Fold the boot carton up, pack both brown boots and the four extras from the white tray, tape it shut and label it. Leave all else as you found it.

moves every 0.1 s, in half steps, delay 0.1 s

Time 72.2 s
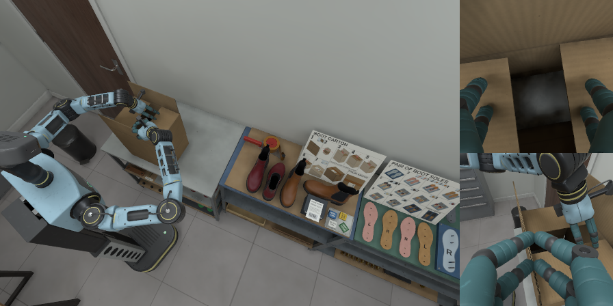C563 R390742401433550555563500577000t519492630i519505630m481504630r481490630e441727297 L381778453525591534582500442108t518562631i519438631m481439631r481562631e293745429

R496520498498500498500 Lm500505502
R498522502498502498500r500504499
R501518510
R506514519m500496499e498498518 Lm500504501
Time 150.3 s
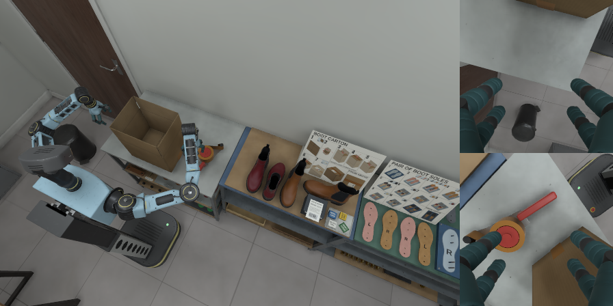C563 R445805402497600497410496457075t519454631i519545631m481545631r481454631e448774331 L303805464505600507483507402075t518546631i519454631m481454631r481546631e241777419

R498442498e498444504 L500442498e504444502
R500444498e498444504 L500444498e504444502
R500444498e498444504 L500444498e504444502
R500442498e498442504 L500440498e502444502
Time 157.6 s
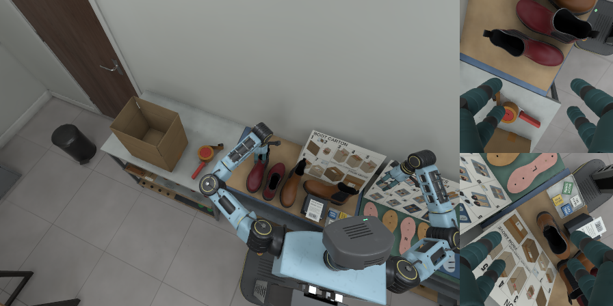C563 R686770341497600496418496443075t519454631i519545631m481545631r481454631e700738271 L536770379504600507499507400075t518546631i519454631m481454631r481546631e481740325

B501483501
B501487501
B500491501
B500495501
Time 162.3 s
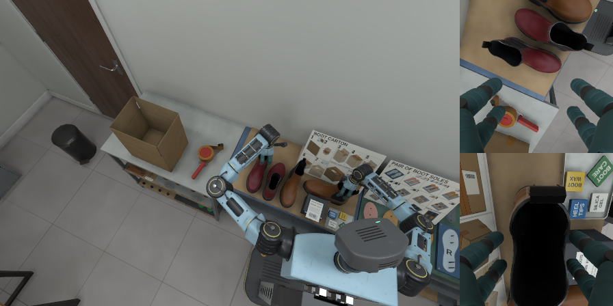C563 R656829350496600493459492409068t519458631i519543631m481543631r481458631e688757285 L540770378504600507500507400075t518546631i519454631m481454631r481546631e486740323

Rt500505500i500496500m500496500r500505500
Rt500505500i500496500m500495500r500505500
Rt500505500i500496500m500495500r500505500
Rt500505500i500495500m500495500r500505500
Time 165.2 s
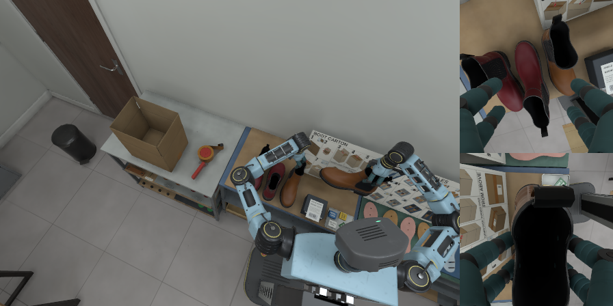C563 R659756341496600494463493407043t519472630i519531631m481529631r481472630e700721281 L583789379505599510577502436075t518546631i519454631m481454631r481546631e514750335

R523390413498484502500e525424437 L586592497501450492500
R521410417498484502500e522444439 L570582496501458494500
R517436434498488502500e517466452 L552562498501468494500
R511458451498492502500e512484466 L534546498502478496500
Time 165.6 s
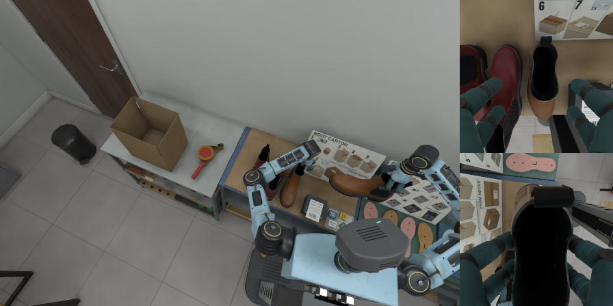C563 R663740327497600494471493405043t519472630i519531631m481529631r481472630e704710270 L596804378506599511591499459075t518546631i519454631m481454631r481546631e526756334

R503476472e506494483 L516526498
R498488486e503500494
L498502498
hold
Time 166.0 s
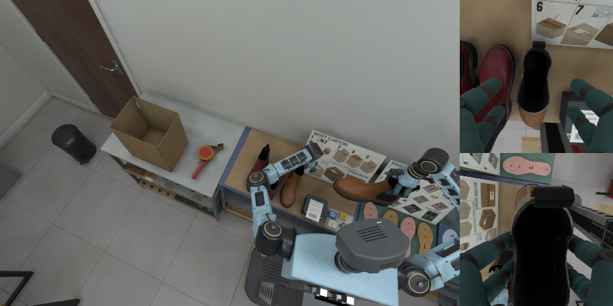C563 R664738324496600493473492404043t519472630i519531631m481529631r481472630e705709267 L599807379506599512593499464075t518546631i519454631m481454631r481546631e528758334

hold
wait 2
R496496496
R494496497 L496498496
hold
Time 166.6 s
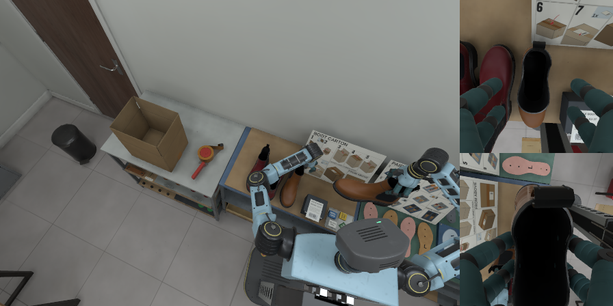C563 R664738324496600493473492404043t519472630i519531631m481529631r481472630e705709268 L599807379506599512593499464075t518546631i519454631m481454631r481546631e528758334

hold
hold
hold
L498508498
L498518498
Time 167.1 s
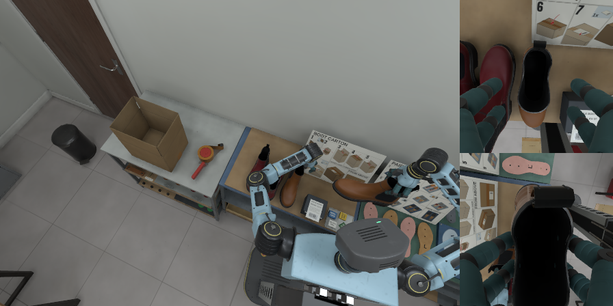C563 R663738323496600493473492404043t519472630i519531631m481529631r481472630e705709268 L598807379506599512593499464075t518546631i519454631m481454631r481546631e528758334

L498536496500502500500
L497550494500504498500
L495568494500506498500
L495578494500508500500
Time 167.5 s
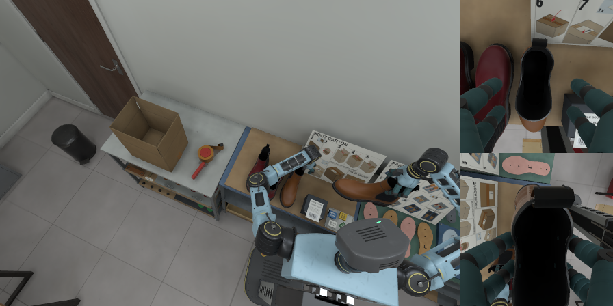C563 R663738324496600493473492404043t519472630i519531631m481529631r481472630e705709268 L598815378507599512592498462075t518546631i519454631m481454631r481546631e528761332

L495576494
L497566494500506500500t500495500i500505500m500505500r500495500
L498548496
L498532496502504498500i500505500
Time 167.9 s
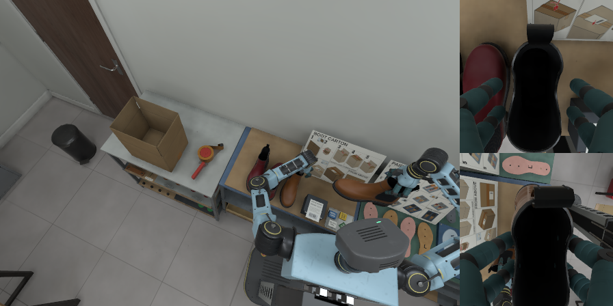C563 R663738324496600493473492404043t519472630i519531631m481529631r481472630e705709268 L598827378507599511591498458069t518542631i519457631m481457631r481543631e530765330

L498516496t500495500i500505500m500505500r500495500
Rt500530488i500452474 Lt500495500i500505500m500505500r500495500
L498500496500500500500t500495500i500505500m500505500r500495500
Lt500495500i500505500m500505500r500495500
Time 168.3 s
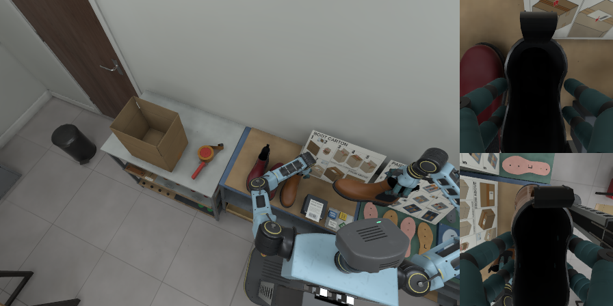C563 R663738323496600493473492404043t519472630i519531630m481529631r481472630e705709268 L598830378508599512591498458058t518537631i519462631m481462631r481538631e530766329

L498498498t500495500i500505500m500505500r500495500
Lt500495500i500501500m500505500r500495500
Lt500495500m500505500r500495500
Lt500500499i500499500m500500499r500495500
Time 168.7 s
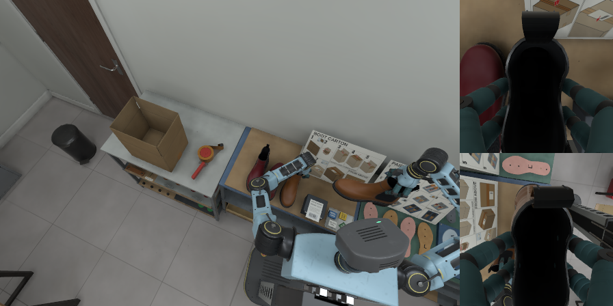C563 R663738324496600493473492404043t519472630i519531630m481529631r481472630e705709268 L598830378507599511591498458052t518532631i519464631m481465631r481532631e530765329

Lt500501500r500495500
Lr500495500
Lt500486497i500520496m500520496r500481495
Lt500473491i500540487m500540487r500463484
Lt500465485i500552475m500552474r500451471
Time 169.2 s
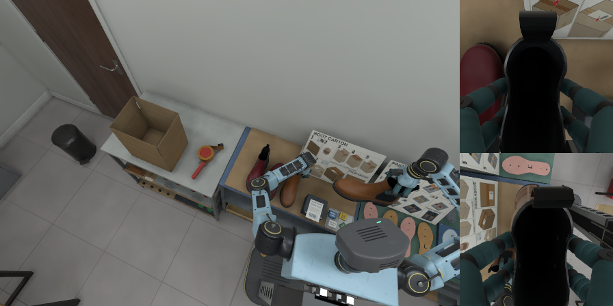C563 R663738324496600493473492404043t519472630i519531630m481529631r481472630e705709268 L598830378507599511591498458047t518529630i519466631m481467631r481528631e530765329

hold
R498496496502498502500 Lt500469487
Lm500548475r500455473
hold
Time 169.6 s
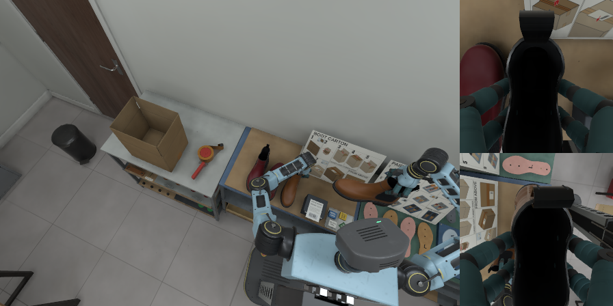C563 R664738324496600493473492404043t519472630i519531630m481529631r481472630e705709267 L598830378507599511591498458042t518527629i519469631m481469631r481526630e530765329

hold
L496490496
L496480496
L496458496
L498434496e490476515
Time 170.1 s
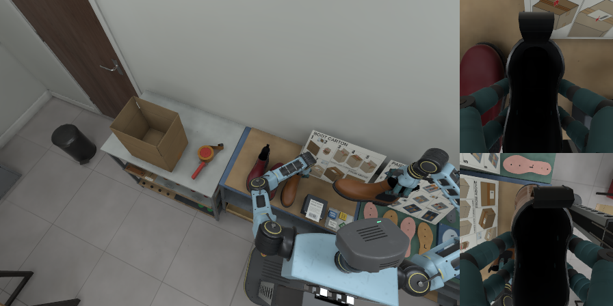C563 R664738324496600493473492404043t519472630i519531630m481529631r481472630e705709267 L598828378507599512591498458042t518527629i519469631m481469631r481526630e529765330

L498400496
L498376496
L498356496
L496344498
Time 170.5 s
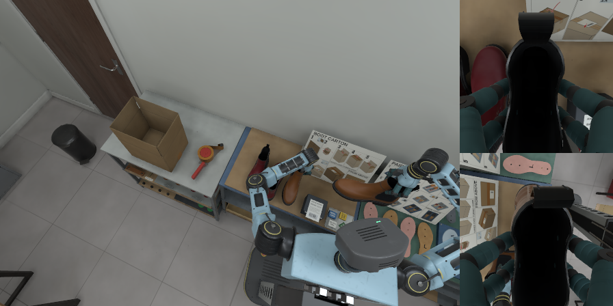C563 R663738324496600493473492404043t519472630i519531630m481529631r481472630e705710267 L598812378508599512591498458042t518527629i519469631m481469631r481526630e527759333

L496336496500502500500e507438527
L497336494e515432529
L499340492498506502500e515428525
L499346490498512502500e517414526
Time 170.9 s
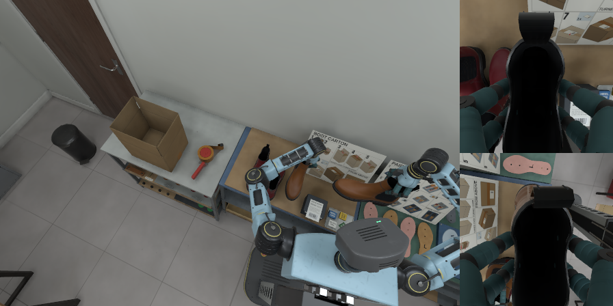C563 R663738324496600493473492404043t519472630i519531630m481529631r481472630e705709267 L598785378508599513590498457042t518527629i519469631m481469631r481526630e527749337

L500358486496526502500e509398523
L500370484496540502500e502390518
L500388482496556504500e501392512
L500402482496568504500e504408504
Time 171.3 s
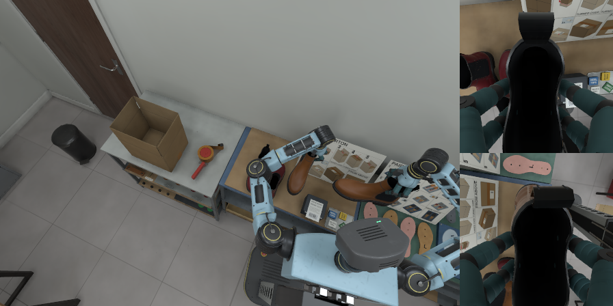C563 R664738324496600493473492404043t519472630i519531630m481529631r481472630e705709267 L598762376509599510582499443042t518527629i519469631m481469631r481526630e527732341

L500416482496576502500e506422499
L500426482498580502500e508438497
L500434484498580500500e510444495
L500440484498580500500e509452493
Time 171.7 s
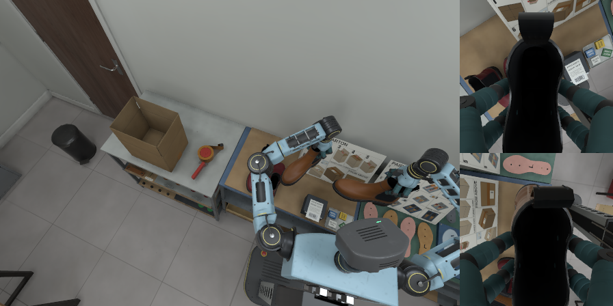C563 R663738324496600493473492404043t519472630i519531630m481529631r481472630e705709267 L599748373511599505549499413042t518527629i519469631m481469631r481526630e527720340

L500450482498580498500e511458495
L500458482500580498500e507462493
L500468482500574498500
L498474486500564498500
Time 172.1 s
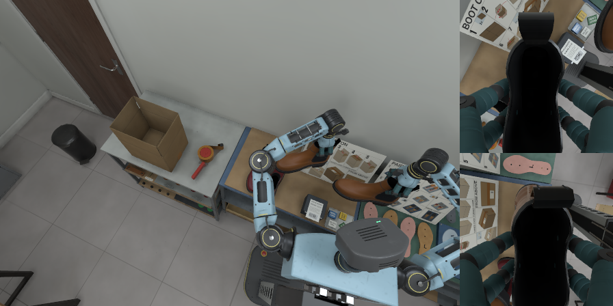C563 R663738324496600493473492404043t519472630i519531630m481529631r481472630e705709267 L600740370513599499503498400042t518527629i519469631m481469631r481526630e528713339

L499482488500548498500
L497488490500532498500e504492498
L497492492500518500500t500470488m500548473e504490498
hold
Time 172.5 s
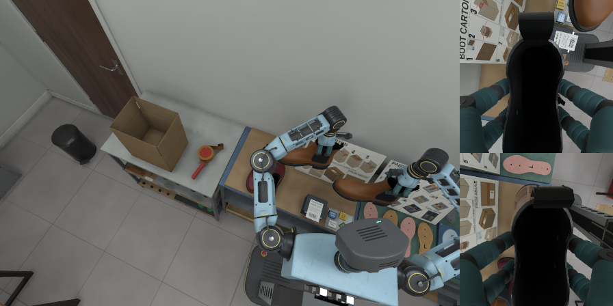C563 R664738324496600493473492404043t519472630i519531630m481529631r481472630e705709267 L600738369514599495475498403042t518527629i519469631m481469631r481526630e528712339

hold
L498496496
hold
hold
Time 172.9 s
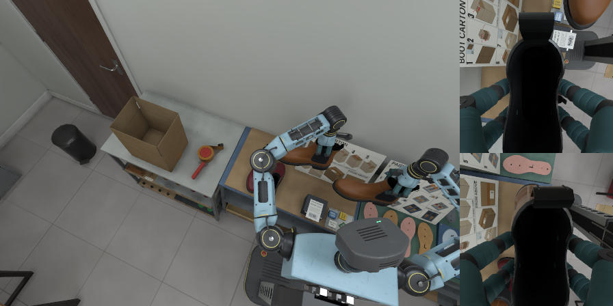C563 R663738324496600493473492404043t519472630i519531630m481529631r481472630e706709267 L600738369513599494473498404042t518527629i519469631m481470631r481526630e529712339

hold
Rt499530489i501452474m501453474r501546474 B500502500
B500506499
B500511499
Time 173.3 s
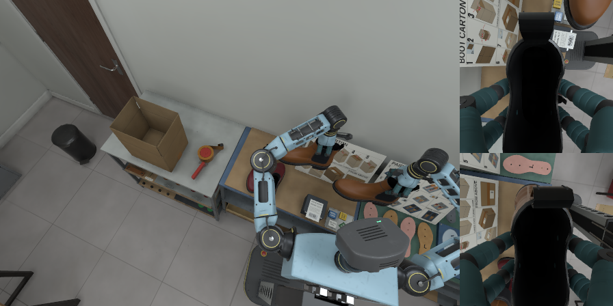C563 R663738324496600493473492404043t518471630i519531630m481529631r481472630e705709267 L600738369513599494473498404042t518527629i519469631m481470631r481526630e528712339

B500516499
B500521499
B500525498
B500529497
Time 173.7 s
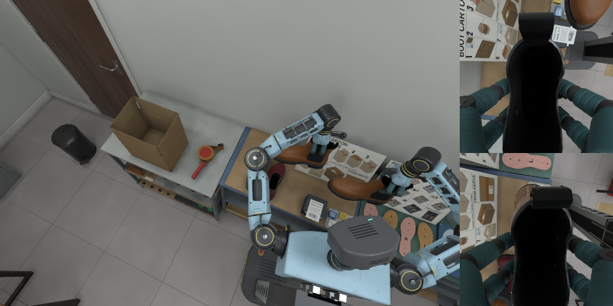C563 R655738326496600493473492404043t518471630i519531630m481529631r481472630e696709269 L592738371513599494472498404042t518527629i519469631m481470631r481526630e520712342

B499533497
B499538497
B500542497
R492494497 B500545496
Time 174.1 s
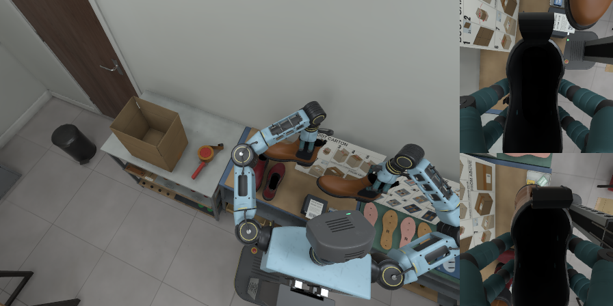C563 R641738329496600493472493404043t518471630i519531630m481529631r481472630e682709272 L578738375513599494472498404042t518527629i519469631m481470631r481526630e506712347

B500548496
B500552496
Lt500471489 B500555496
B499558495
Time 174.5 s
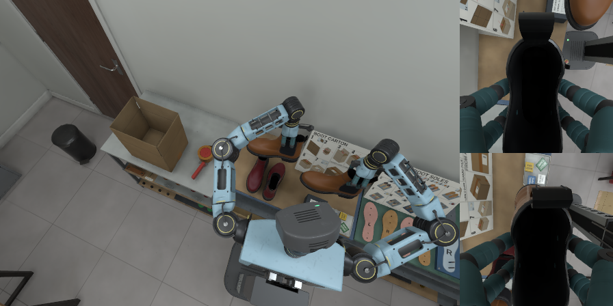C563 R621738334496600493471492405043t518471630i519531630m481529631r481472630e661709277 L558738381513599494470498405042t518527629i519469631m481470631r481526630e486712353

B499560495
B500563495
B500565495
B500567494
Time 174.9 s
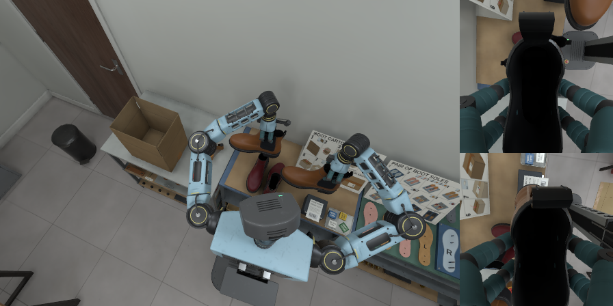C563 R596738341496600494469493405043t518471630i519531630m481529631r481472630e636709283 L535738388513599494469498405042t518527629i519469631m481470631r481526630e462712362

B500569494
B500570494
B500571494
B500571494
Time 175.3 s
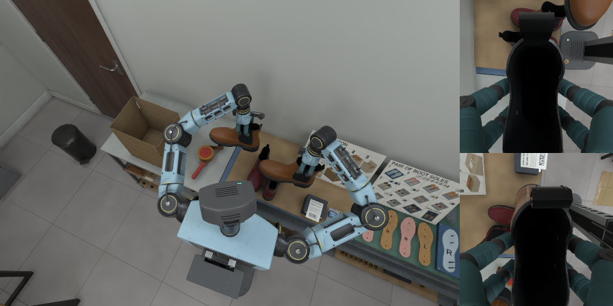C563 R569738349496600493468492406043t518471630i519531630m481529631r481472630e608709290 L509738398513599494467498406042t518527629i519469631m481470631r481526630e436712372

B499572494
B499572494
B500571494
B500570494
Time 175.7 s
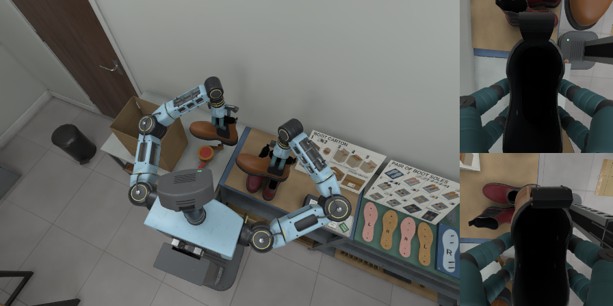C563 R542738357496600494466493406043t518471630i519531630m481529631r481472630e579709298 L482738407513599493465498406042t518527629i519469631m481470631r481526630e409712383

B500570495
B500569495
B500568494
B499566494
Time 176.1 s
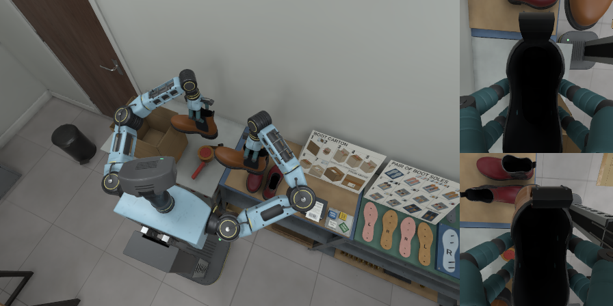C563 R515738366496600494464492407043t518471630i519531630m481529631r481472630e552709306 L456738417513599493464498407042t518527629i519469631m481470631r481526630e383712394

B499564495
B500561495
B500559495
B500556495
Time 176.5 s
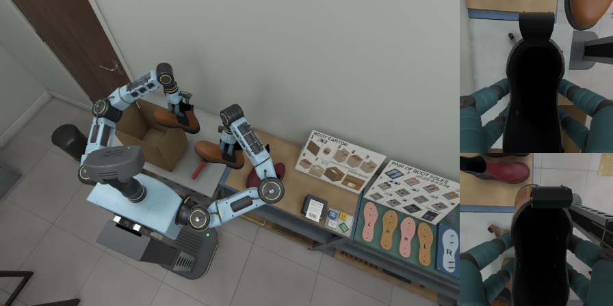C563 R491738374496600494463493407043t518471630i519531630m481529631r481472630e527709313 L433738426513599493462498407042t518527629i519469631m481470631r481526630e360712404

B500553496
B500550496
L499496494502500502500 B499546496
B499542496
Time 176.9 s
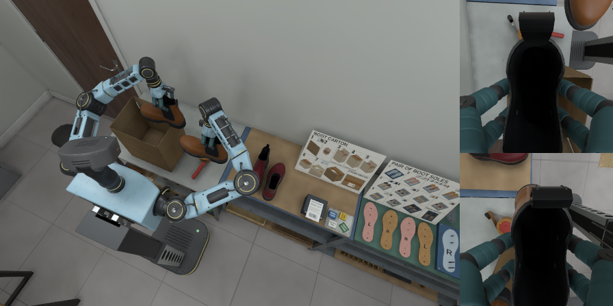C563 R472738381496600494462492408043t518471630i519531630m481529631r481472630e508709320 L415738434512599493461498408042t518527629i519469631m481470631r481526630e341712413

B500539497
L501494494 B500535497
B500531498
B500526498
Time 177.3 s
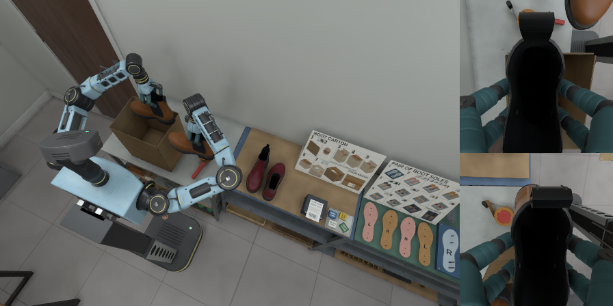C563 R459738386496600494461493408043t518471630i519531630m481529631r481472630e494709324 L402738439512599493461499408042t518527629i519469631m481470631r481526630e328712419

B500522498
B500517498
B500513499
B500508500
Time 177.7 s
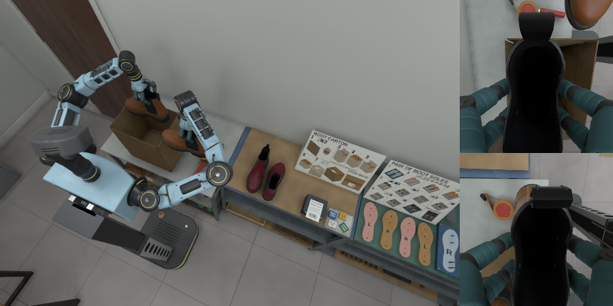C563 R452738389496600494461492408043t518471630i519531630m481529631r481472630e486709327 L395738442512599493460499408042t518527629i519469631m481470631r481526630e321712422

hold
hold
hold
L500506504t500471490i500547474m500548472r500455474
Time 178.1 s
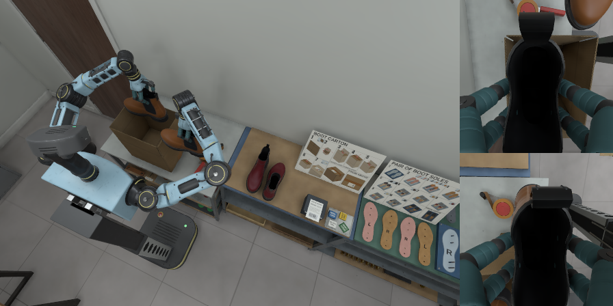C563 R452738389495600494461492408043t518471630i519531630m481529631r481472630e486709327 L395738442512599493460499408042t518527629i519469631m481470631r481526630e320712422

L495518513
L492546521
L490572523
Rt500530490i500453473m500453473 L494600519
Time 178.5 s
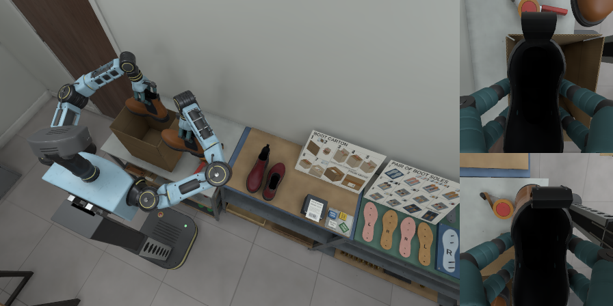C563 R452738389495600494461493408043t518471630i519531630m481529631r481472630e486709327 L395745445512599493460499408042t518527630i519469630m481470630r481526631e320715423

L495622513
L496634504e485560506
L496640500e485558506
L496642496e492562501
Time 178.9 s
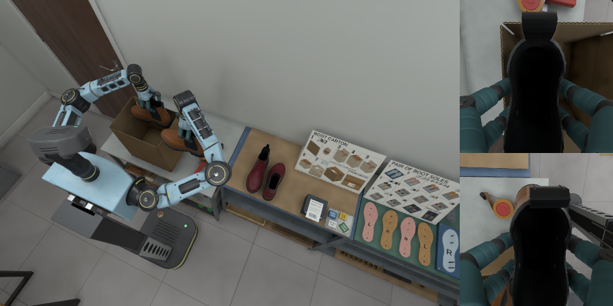C563 R452738389495600494461492408043t518471630i519530630m481529630r481472630e486710327 L395768448512599493460498408042t518528630i519469630m481470630r481526631e317725424

L496642496e498564498
L496644496e504564496
L496644496e507560493
L498642496e513560491
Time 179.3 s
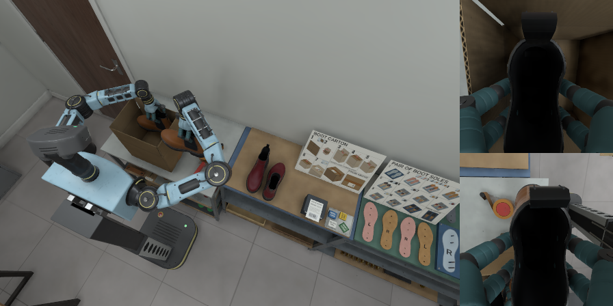C563 R451738389495600494461493408043t518471630i519530630m481529630r481472630e486709327 L394793448512599493460498408042t518528630i519469630m481470630r481526631e316736424

L498640496e519558488
L498632496e523556485
L496620496e525552485
L496600496e525544485
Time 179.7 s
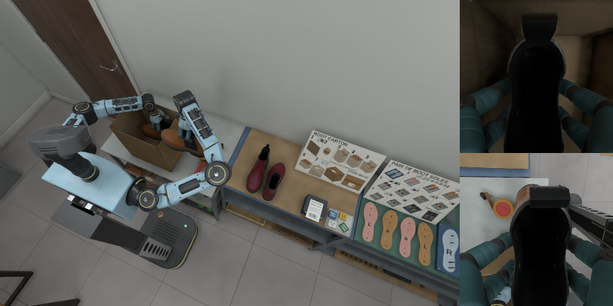C563 R452738389495600494461493408043t518471630i519530630m481529630r481472630e486709327 L394817447512599493460498408042t518528630i519469630m481470630r481526631e319746421

L496580498e525536487
L498554498
L498536498
L498516496
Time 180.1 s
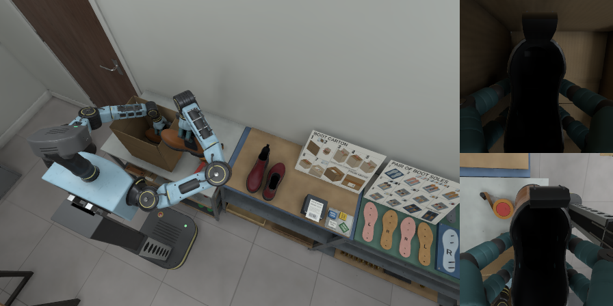C563 R452738389495600494461493408043t518471630i519530630m481529630r481472630e486709327 L394829448512599493460498408042t518528630i519469630m481470630r481526631e321752419

L498506498
L498500498
hold
hold
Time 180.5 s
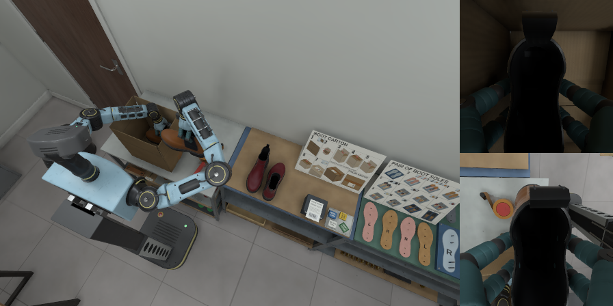C563 R452738389495600494461493408043t518471630i519530630m481529630r481472630e486709327 L395831447512599493460499408042t518528630i519469630m481470630r481526631e322752419

L496496498
hold
L496500498500498500500t500477493i500537484m500538482r500463483
Lt500492499i500514497m500514497r500486497
Lt500501500i500499500m500499500r500501500
L496498498500500500500t500503500i500497500m500497500r500503500
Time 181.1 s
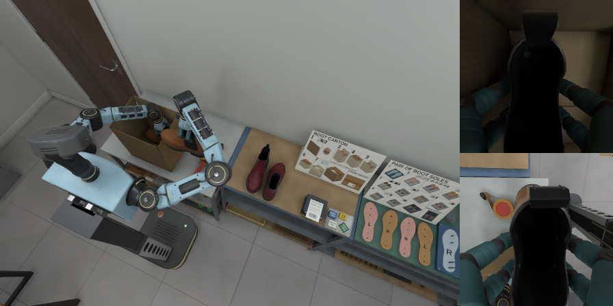C563 R452738389495600494461493408043t518471630i519530630m481529630r481472630e486709327 L395831447512599493461498408045t518529630i519468631m481469630r481527631e322752419

Lt500504500i500496500m500496500r500504500
Lt500513500i500488500m500488500r500516500
Lt500515500i500486500m500487500r500517499
Lt500509500i500486499m500492500r500511499
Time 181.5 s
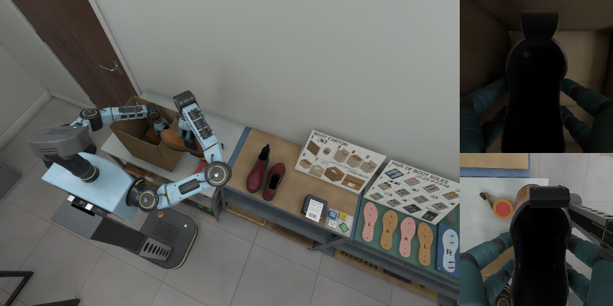C563 R452738389495600494461493408043t518471630i519530630m481529630r481472630e486709327 L394831447512599493461498408061t518538631i519461631m481461631r481537631e322752419

Li500489499m500497500r500503500
hold
Lm500501500
L498494498i500498499
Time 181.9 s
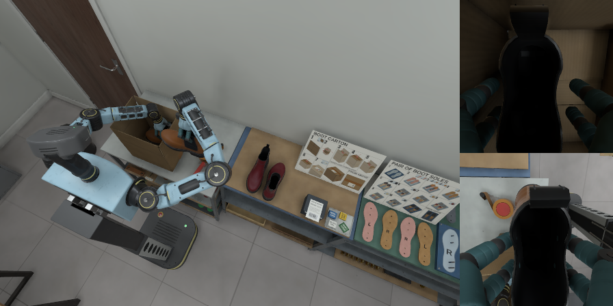C563 R452738389495600494461493408043t518471630i519530630m481529630r481472630e486709327 L394831448512599493461498408078t518544631i519450631m481456631r481543631e322752419

L498490498i500499500
L496474498i500501500
L496454498i500502500
L494424499i500503500
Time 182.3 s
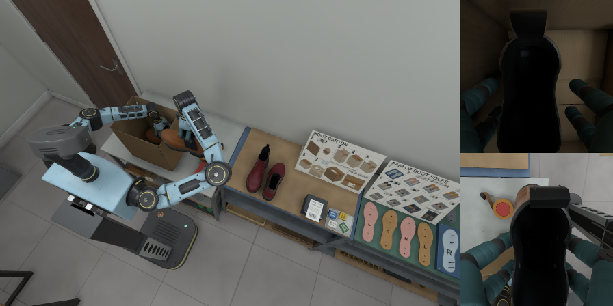C563 R452738389495600494461492408043t518471630i519530630m481529630r481472630e486709327 L394829448512599493461499408077t518544631i519451631m481456631r481543631e321751420

L494398499
L494372499i500502501e480442518
L494352499i500502501
L496340496i500504501
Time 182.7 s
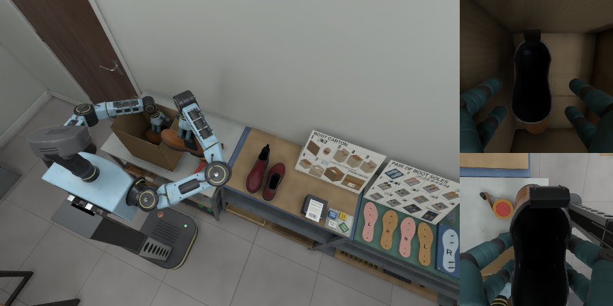C563 R452738389495600494461492408043t518471630i519530630m481529630r481472630e486709327 L394811448512599494461499408075t518544631i519453631m481456631r481543631e316742423

L494336497i500503500
L481344494500506500500
R496496498 L463360490500514500500t500494501i500504500m500506501r500495500e472442505
R482496504 L432388485502528502500i500504500e450450501
